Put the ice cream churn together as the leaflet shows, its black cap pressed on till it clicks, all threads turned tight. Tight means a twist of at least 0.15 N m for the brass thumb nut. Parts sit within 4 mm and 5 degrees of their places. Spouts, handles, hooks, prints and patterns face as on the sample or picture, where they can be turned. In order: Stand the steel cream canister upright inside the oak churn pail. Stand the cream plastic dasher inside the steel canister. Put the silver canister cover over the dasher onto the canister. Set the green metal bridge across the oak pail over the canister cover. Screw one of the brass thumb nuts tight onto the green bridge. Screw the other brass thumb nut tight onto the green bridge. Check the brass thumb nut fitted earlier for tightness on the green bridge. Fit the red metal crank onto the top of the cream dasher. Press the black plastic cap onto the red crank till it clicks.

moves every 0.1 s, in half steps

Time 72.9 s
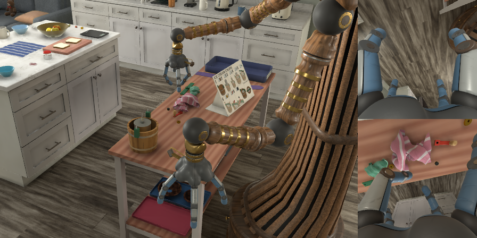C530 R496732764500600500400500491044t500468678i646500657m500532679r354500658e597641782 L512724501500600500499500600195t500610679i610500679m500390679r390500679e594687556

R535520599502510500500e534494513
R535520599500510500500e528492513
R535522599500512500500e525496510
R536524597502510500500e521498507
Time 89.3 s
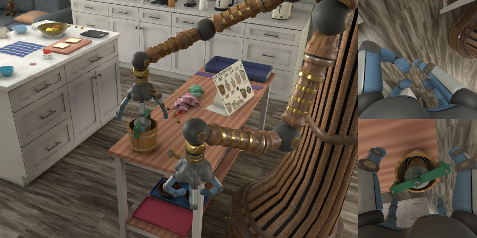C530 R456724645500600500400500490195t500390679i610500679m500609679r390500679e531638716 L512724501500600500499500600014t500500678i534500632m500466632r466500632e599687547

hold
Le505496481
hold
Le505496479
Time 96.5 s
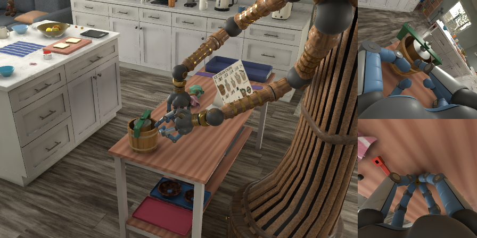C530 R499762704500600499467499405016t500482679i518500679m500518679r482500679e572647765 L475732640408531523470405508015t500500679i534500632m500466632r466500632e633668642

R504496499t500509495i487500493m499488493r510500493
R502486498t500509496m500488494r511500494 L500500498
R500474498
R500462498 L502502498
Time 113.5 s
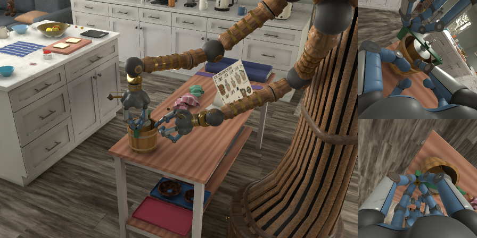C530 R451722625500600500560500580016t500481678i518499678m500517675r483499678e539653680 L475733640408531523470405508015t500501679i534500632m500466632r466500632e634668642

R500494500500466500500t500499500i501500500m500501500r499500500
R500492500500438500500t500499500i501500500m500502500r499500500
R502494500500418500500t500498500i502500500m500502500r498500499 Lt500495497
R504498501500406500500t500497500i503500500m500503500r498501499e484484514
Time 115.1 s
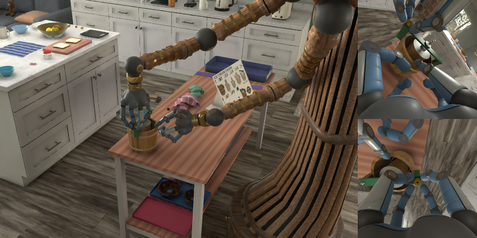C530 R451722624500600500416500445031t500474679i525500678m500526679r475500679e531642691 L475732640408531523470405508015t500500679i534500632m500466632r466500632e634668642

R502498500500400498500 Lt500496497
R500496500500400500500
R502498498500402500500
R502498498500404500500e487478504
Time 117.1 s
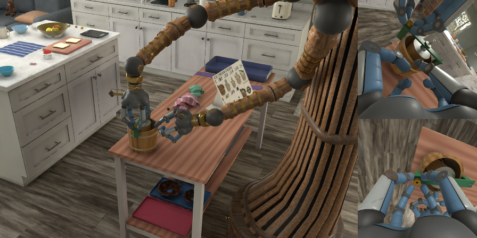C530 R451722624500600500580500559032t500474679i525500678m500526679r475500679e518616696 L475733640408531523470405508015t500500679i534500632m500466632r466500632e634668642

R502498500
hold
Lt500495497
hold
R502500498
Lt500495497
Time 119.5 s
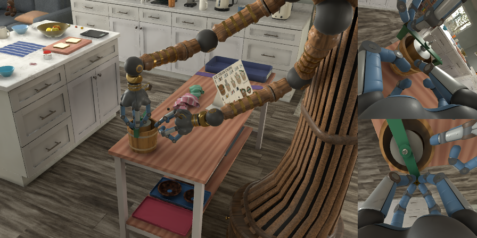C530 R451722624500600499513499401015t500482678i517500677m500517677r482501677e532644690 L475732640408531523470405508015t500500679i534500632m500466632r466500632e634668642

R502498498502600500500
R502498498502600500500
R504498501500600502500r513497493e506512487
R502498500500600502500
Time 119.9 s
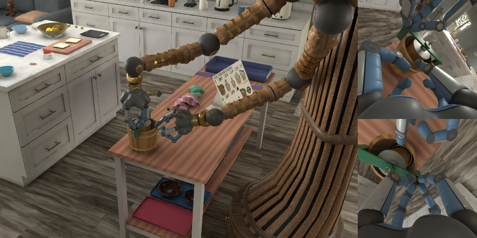C530 R451722624500600500441500419015t500482678i517500677m500517677r482501677e534647687 L475732640408531524470405508015t500500679i534500632m500466632r466500632e634668642

R502498498500600500500
R504498499500600500500
R502498498502598500500
R502498498502598500500e505504483
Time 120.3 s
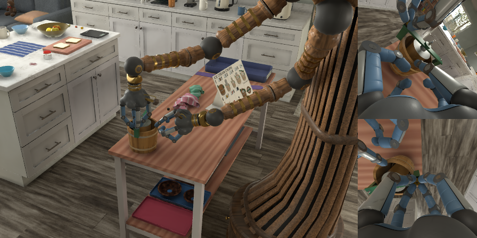C530 R451722624500600500402500482015t500482678i517500677m500517677r482500677e537650684 L475732640408531524470405508015t500500679i534500632m500466632r466500632e634668642

R502498498500600500500
R502498498500600500500 Lt500496497
R502498498500600500500
R502498498502600502500
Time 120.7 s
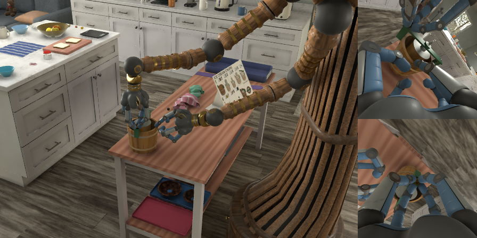C530 R451722625501600500417501555015t500482678i517500677m500517677r482500677e539652680 L475732640408531524470405508015t500500678i534500632m500466632r466500632e634668642

R504498499502598502500e506504485
R502498498500598500500 Lt500495497
R502498498500600500500
R502498498500600500500 Lt500494497
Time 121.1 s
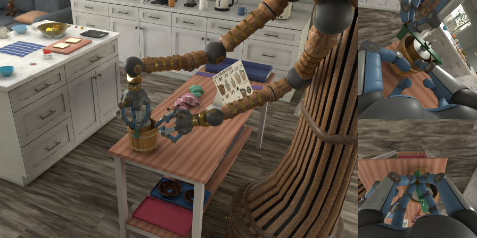C530 R451722625501600500478500597015t500482678i517500677m500517677r482500677e541654677 L475732640408531524470405508015t500500678i534500632m500466632r466500632e633668641

R503498496502600502500
R502498498502600502500i488501493m497488494r512497493
R502498498500598500500e502502484 Lt500496498
R502498498500586500500
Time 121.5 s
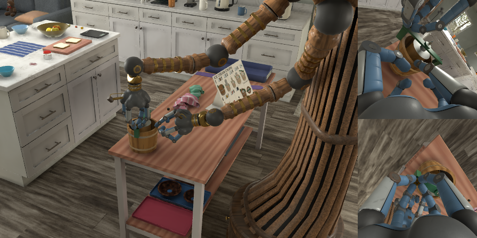C530 R451722625501600500543500590015t500482678i517500677m500517677r482500677e543656673 L475732640408531524470405508014t500499678i534500632m500466632r466500632e633668642

R502498498500550500500
hold
Rt500508496i489501494m498489494
Rt500505497i493501496m498493496r508497496
Rt500503498i495500497m499496497r505498497 Lt500496498
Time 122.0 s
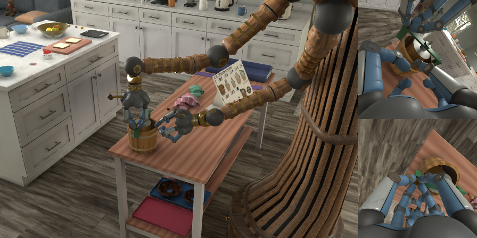C530 R451722625501600500561500579015t500482678i517500677m499517677r482500677e544656672 L475732640408531523470405508014t500500679i534500632m500466632r466500632e634668642

R502498498500498500500t500501499i499500499m500499499r501500499
R502498498500488500500t500500499i501500500m500501500r499500500
R502496498500460500500t500499500i501500500m500501500r499500500
R502496498500432500500t500498500i501500500m500502500r498500500
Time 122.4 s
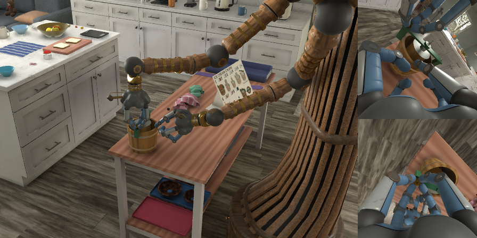C530 R451722624501600500550500587019t500480678i519501677m500519677r480500678e544656672 L475732640408531523470405508014t500500679i534500632m500466632r466500632e634668642

R502496498500414502500t500498500i502500500m500502500r498500500
R502498500500404502500t500497500i503499499m500503500r497500500
R502498500500402500500r498500500e485486520 Lt500497498
R502498500500402498500t500498500i503500500m500503500r498500500
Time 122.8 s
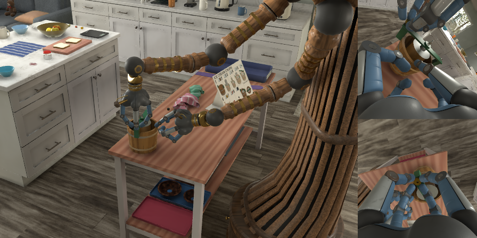C530 R451722624500600500482500598024t500477678i521500676m499521677r478500678e542655676 L475732640408531523470405508015t500500679i534500632m500466632r466500632e634668642

R500498500500400500500t500498501i503500502m500503501r498500501
R502498498500400500500t500498501i503500502m500503501r497500501
R502498500500400500500
R502498500500400500500t500499500i502500501m500502501e483484518
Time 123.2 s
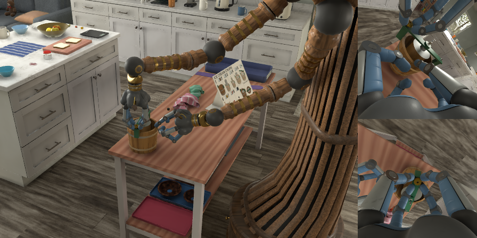C530 R451722624500600501425499566029t500475679i524500678m499524678r476500678e540653680 L475732640408531523470405508015t500500679i534500632m500466632r466500632e634668642

R502498500500400498500
R502498500500400498500
R502500498498400500500
R502498498498402500500
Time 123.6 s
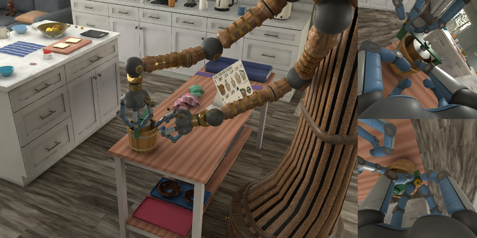C530 R451722624500600500400500495031t500475679i525500679m499525679r475500679e537651684 L475733640408531523470405508015t500500679i534500632m500466632r466500632e633668642

R502496500500402500500e484482514 Lt500496497
R500498500500400500500
R502498498500400500500
R502498500500400500500 Lt500495497
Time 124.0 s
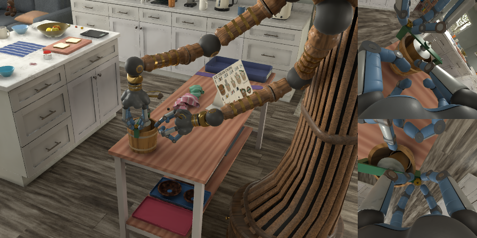C530 R451722624499600500438500421031t500475679i526500679m499525679r475500679e535648687 L475733640408531523470405508015t500500678i534500632m500466632r466500632e633668642

R502498500500400500500 Lt500494497
R502498498500400500500e482476509
R502498498500400500500
R502498500500402500500 Lt500495498
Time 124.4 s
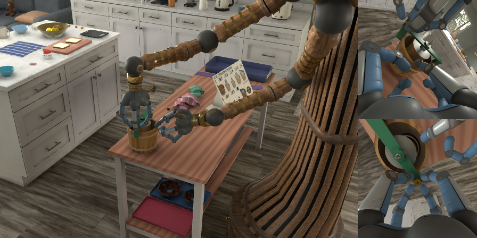C530 R451722624500600500510500401031t500475679i526500679m499525679r475500679e532644690 L475732640408531523470405508014t500500678i534500632m500466632r466500632e633668641

R502498498500402500500 Lt500496498
R502496500500400500500
R502498500500400500500
R500498498500402500500e485476504
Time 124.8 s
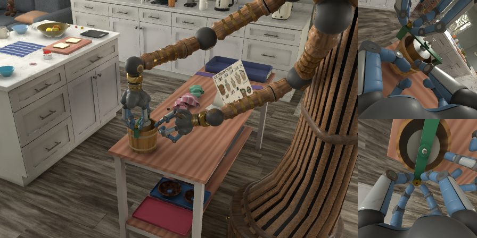C530 R451722624500600499576500435031t500475679i526500679m499525679r475500679e530641692 L475732640408531523470405508015t500500679i534500632m500466632r466500632e634668641

R502498498500404500500
R502498498500404500500
R502500498500404500500
R502500500500406500500
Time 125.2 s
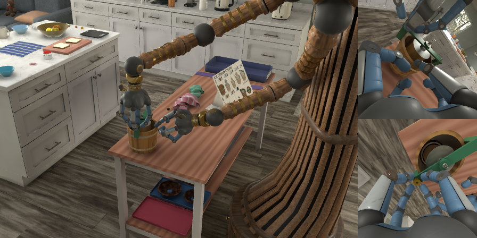C530 R451722624500600500600500503031t500475679i526500679m499525679r475500679e528637694 L475732640408531523470405508015t500500679i534500632m500466632r466500632e634668641

R502498500500406500500e488480502
R502498498500410500500e481464505
R502498498500444500500
hold
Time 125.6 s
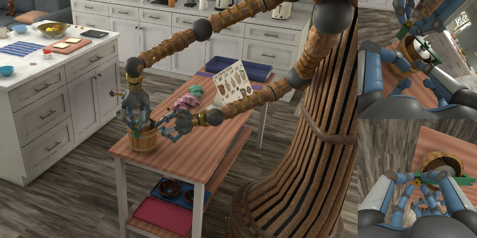C530 R451722624500600500581500559031t500475679i525500679m499525679r475500679e525632695 L475732640408531523470405508015t500500679i534500632m500466632r466500632e634668642

hold
Lt500496497
Rt500502500i497500500m501497500r502500500
Rt500508500i492500500m501492500r508500500
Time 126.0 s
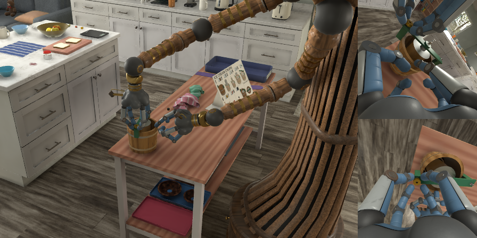C530 R451722624500600500581500559029t500476679i525500679m500524679r475500679e525632695 L475732640408531523470405508015t500500678i534500632m500466632r466500632e634668642

R502498500500504500500t500512500i488500500m500488500r511500500
R502498500500510500500t500504500i496500499m500497499r504500499
R502500498500522502500t500502497i495500496m500495496r504500496
R502500498500552502500t500506494i490499492m500490492r511500492 Lt500495497
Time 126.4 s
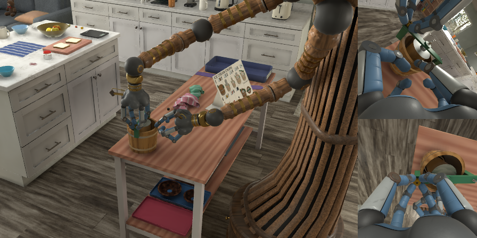C530 R451722624500600500588500547017t500481678i518500678m500518678r481500678e525633695 L475733640408531524470405508015t500500678i534500632m500466632r466500632e633668641

R502498498500580500500t500511493i484499490m500484490r516500490e512526486
R502496498500594500500e522542475
R502494498500596500500i486500492m500486492
R502496498502596500500 Lt500494497
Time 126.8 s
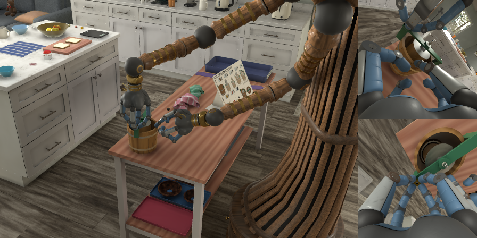C530 R451723624500600499598500479015t500482677i517501677m500516677r482500677e529640693 L475732640408531523470405508015t500500678i534500632m500466632r466500632e634668642

R502496498502598500500m500487493
R502494498500600500500i487499493
R502494500500600500500 Lt500495498
R502496500502600500500
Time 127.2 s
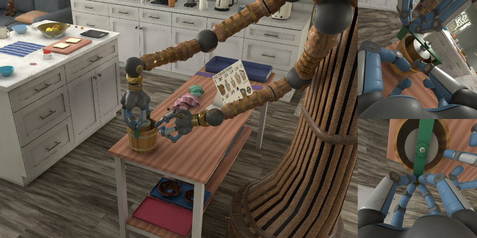C530 R451723624500600499556499417015t500482677i517501677m500517677r482500677e532644690 L475732640408531523470405508014t500500679i534500632m500466632r466500632e634668642

R502496498502600500500 Lt500496498
R502496498502602502500
R502494500500602500500e506508487
R502494500500600500500
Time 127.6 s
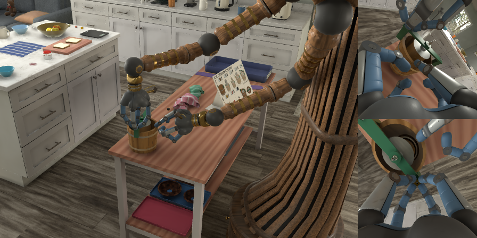C530 R451722624500600500482500402015t500482677i517501677m500517677r482500677e534647687 L475732640408531524470405508015t500500679i534500632m500466632r466500632e634668642

R502496498500600500500 Lt500497498
R504496499502600500500
R504494501502600500500
R502496498500600500500i487498492m501486492r514499492 Lt500496497
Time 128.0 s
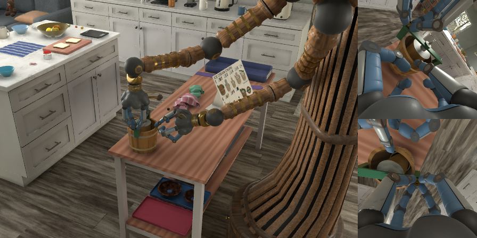C530 R451723624500600500419500441015t500482677i517501677m500517677r482500677e537650684 L475732640408531524470405508015t500500679i534500632m500466632r466500632e634668642

R502496498500600500500e504504486
R504494501502600500500
R502494500502600500500
R502494498500600502500
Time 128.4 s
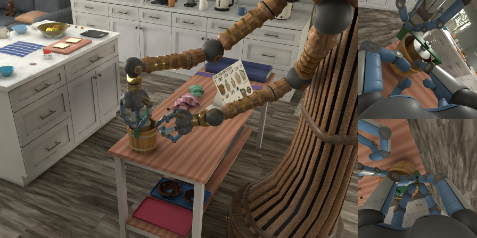C530 R451723624501600500401501514015t500482677i517500677m500517677r482500677e539652680 L475732640408531524470405508015t500500678i534500632m500466632r466500632e634668642

R504496499500600502500 Lt500495498
R502494500500600500500
R502494498500600500500 Lt500496498
R502494498502600500500e505500483
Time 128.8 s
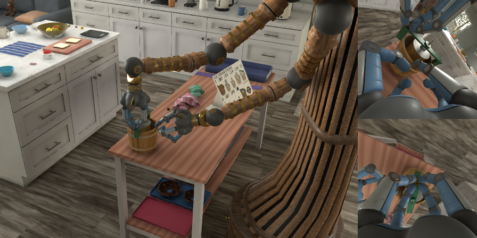C530 R451723624501600499431501572015t500482677i517500677m501517677r482500677e542655676 L475732640408531524470405508014t500500679i534500632m500466632r466500632e634668642

R502494498502600500500
R502494498500600502500
R502494498500600502500
R502494498502600500500
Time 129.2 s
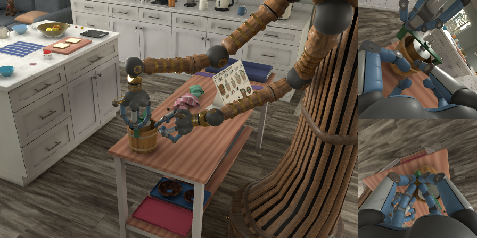C530 R451723624500600499510501599015t500482678i517500677m500516677r482500677e544657673 L475732640408531523470405508015t500500679i534500632m500466632r466500632e634668642

R502494498502600500500e503496482
R502494498500600500500t500510494i486499492m499487492
R502494500500584500500
R502494498502546502500
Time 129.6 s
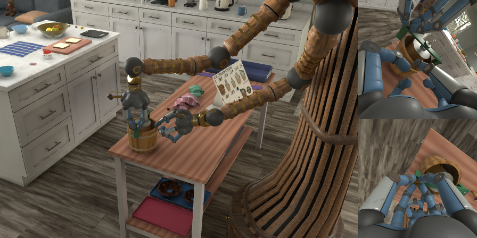C530 R451723624501600499566500575014t500482677i517500677m500516677r482499677e545657669 L475732640408531523470405508015t500500679i534500632m500466632r466500632e634668642

R502494498
R502494500500500500500t500509495i488498493m500489494r512499493
R502494500t500506496i492499495m500493496r508499495
hold
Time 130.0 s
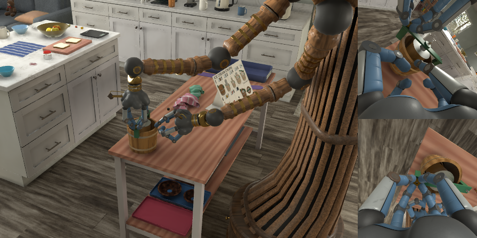C530 R451723624500600500571500571015t500482678i517500677m500516677r482499677e546657668 L475732640408531523470405508015t500500679i534500632m500466632r466500632e634668642

Rt500507496i492499496 Lt500497498
Rr509500496
R502490500
Lt500496498
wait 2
R502494498500498500500t500504498i495499497m500496498r506500497
